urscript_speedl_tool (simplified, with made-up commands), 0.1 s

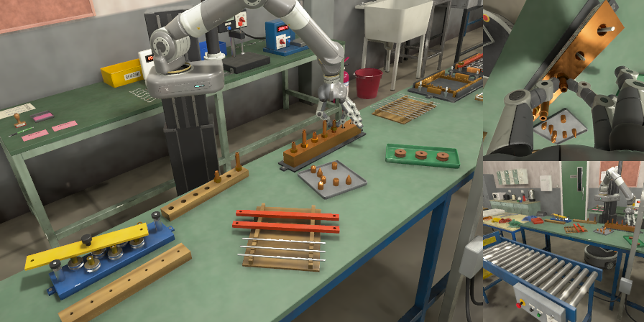R 321 701 1475, 8 100 -3, 96 -8 -26, 8, tips 0 -18 174, 30 98 175, 0 14 177, -30 102 174. Base. Camera 801, -4 50 87, 100 9 0

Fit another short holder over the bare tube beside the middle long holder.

speedl(in_tool([0.003, -0.004, 0.072, 0.00, 0.00, 0.00]), a=5)
rq_move(255)
set_thumb([0.000, 0.000, 0.000])
set_index([0.000, 0.000, 0.000])
set_middle([0.000, 0.000, 0.000])
set_ring([0.000, 0.000, 0.000])
set_base([0.000, 0.000, 0.00])
